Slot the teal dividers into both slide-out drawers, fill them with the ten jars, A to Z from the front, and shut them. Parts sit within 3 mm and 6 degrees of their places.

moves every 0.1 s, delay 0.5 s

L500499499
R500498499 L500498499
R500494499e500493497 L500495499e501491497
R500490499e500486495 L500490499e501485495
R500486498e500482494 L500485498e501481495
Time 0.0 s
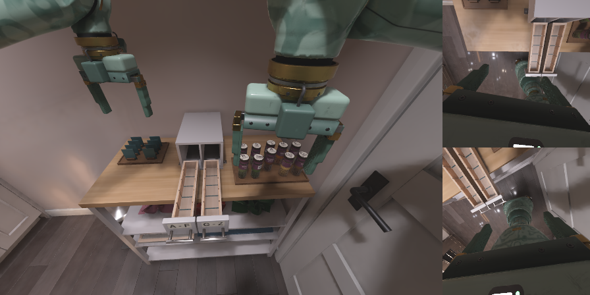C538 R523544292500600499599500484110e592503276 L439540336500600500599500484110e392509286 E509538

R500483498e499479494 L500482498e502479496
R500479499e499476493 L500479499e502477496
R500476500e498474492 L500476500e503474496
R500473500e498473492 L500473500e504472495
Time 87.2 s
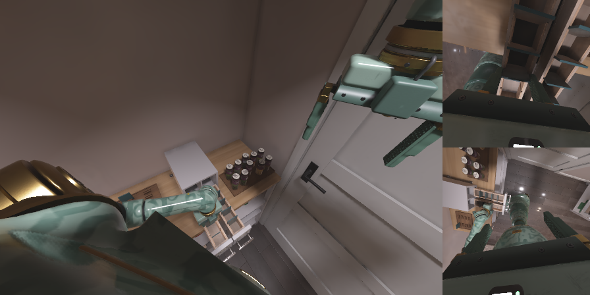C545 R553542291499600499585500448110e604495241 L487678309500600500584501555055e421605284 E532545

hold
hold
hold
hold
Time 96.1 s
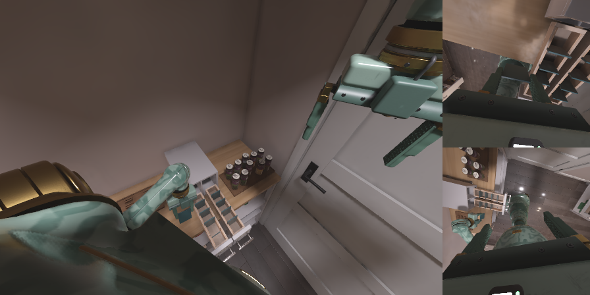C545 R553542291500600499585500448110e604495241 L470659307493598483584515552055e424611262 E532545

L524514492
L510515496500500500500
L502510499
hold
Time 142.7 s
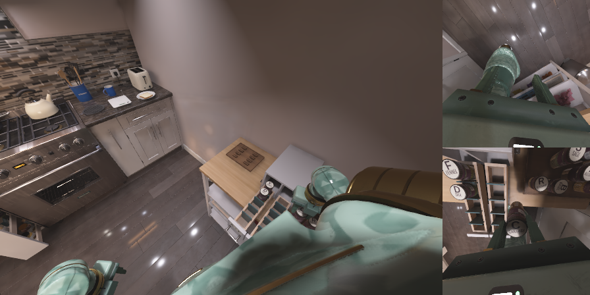C545 R571642306500600499588500453040e591601238 L417661250500600500506500600071e425610178 E469545

R475503528
R485501520
R493500509
R498499502
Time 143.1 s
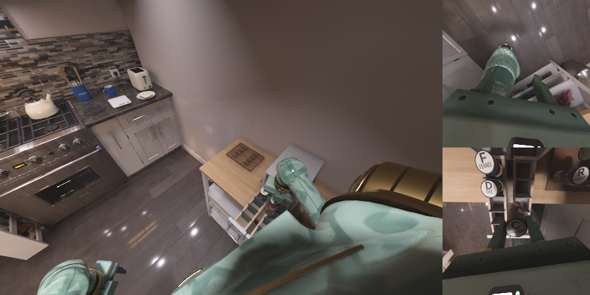C545 R552646320501600500587499451040e582609256 L417661250500600500506500600071e425610178 E469545

hold
hold
hold
hold
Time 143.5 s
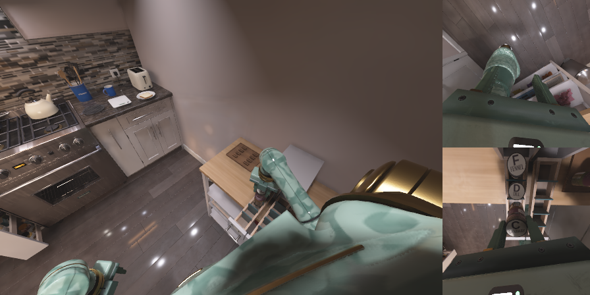C545 R544648329500600500587500450040e576611266 L417661250500600500506500600071e425610178 E469545

R501499499
hold
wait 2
R501504500500501500500
R503507501
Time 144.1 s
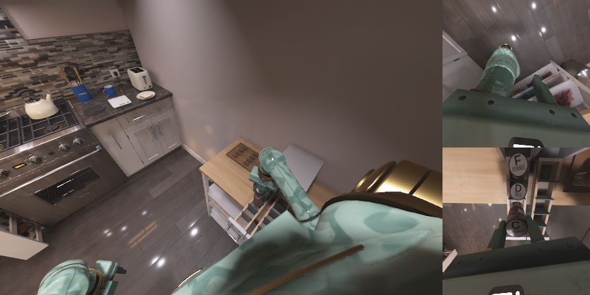C545 R544647329500600500587500451040e576611266 L417661250500600500506500600071e425610178 E469545

R502509501
R501511500
R500515499
R500519499
R500522500
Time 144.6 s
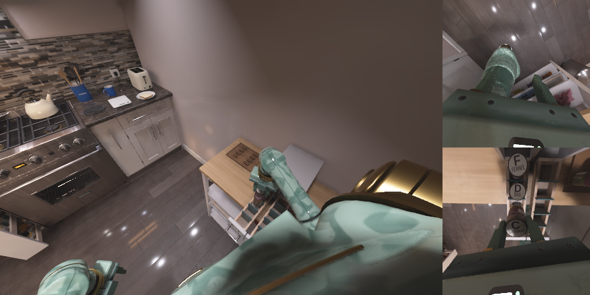C545 R544649329500600500587500450040e576611266 L417661250500600500506500600071e425610178 E469545

R500524499
R500521499
R500516500
R500510500
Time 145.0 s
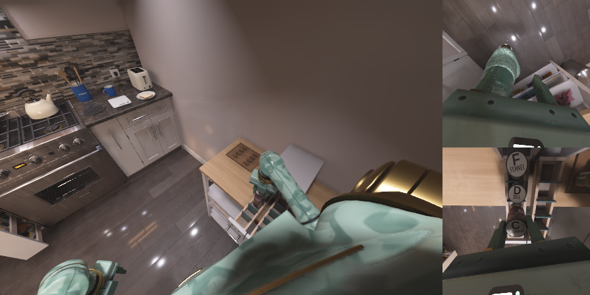C545 R545656329500600500586500450040e576611265 L417661250500600500506500600071e425610178 E469545

R500506499
hold
R500501500
hold
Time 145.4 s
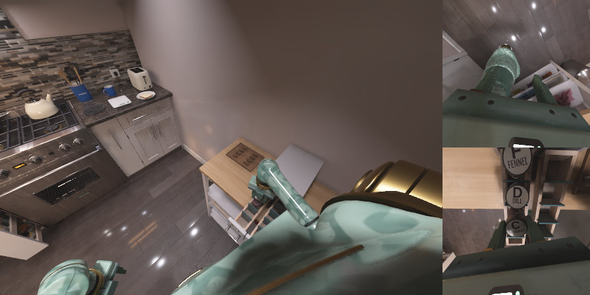C545 R545665329500600500586500450040e577611264 L417661250500600500506500600071e425610178 E469545

R500500500
hold
hold
R500498500
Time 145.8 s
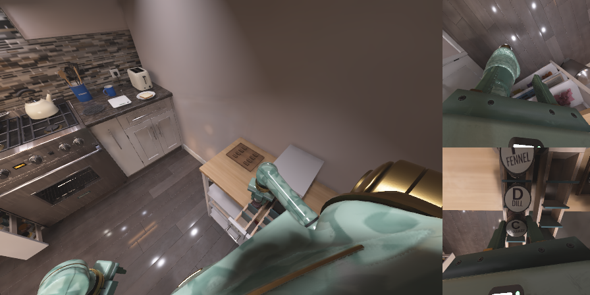C545 R545667329500600500586500450040e577611264 L417661250500600500506500600071e425610178 E469545

R499496501
R499497501
hold
R500502500
R500503500
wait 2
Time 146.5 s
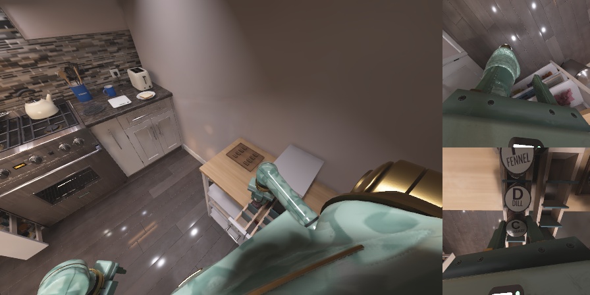C545 R544667329500600500586500450040e577611264 L417661250500600500506500600071e425610178 E469545

R500500499500500500511
hold
hold
R500500500
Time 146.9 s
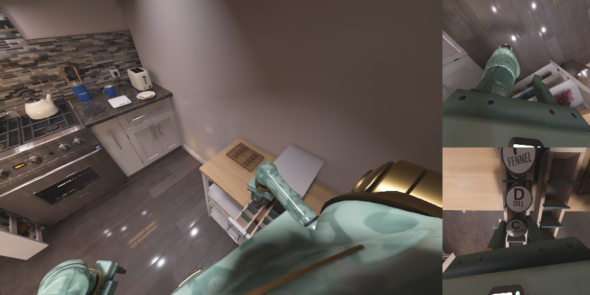C545 R544667329500600500586500450040e577611264 L417661250500600500506500600071e425610178 E469545

R500491500
R501474501
R511470495500499500500
R529480485500497500500
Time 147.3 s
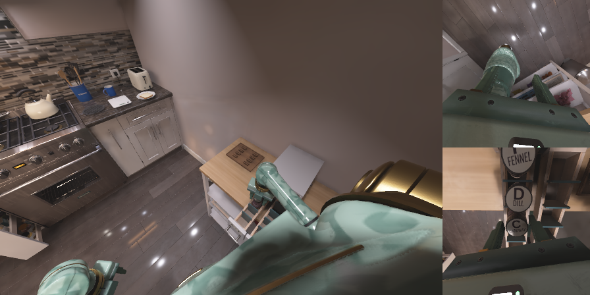C545 R544667329500600500586500450051e577611264 L417661250500600500506500600071e425610178 E469545

R543491478499496500500e529488473
R548498475499495500500e530484469
R548500474500494500500e530481467
R548500475500493500500e528479468
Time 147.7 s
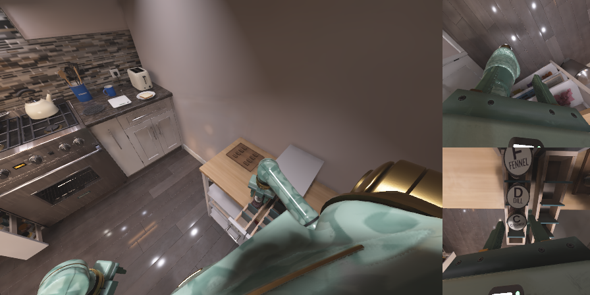C545 R548658327500600500587500451051e578611263 L417661250500600500506500600071e426610178 E469545

R548500475499492500500e523477469
R548500475499492500500e519476470
R548500475500493500500e515477470
R548500474500494500500e512478472
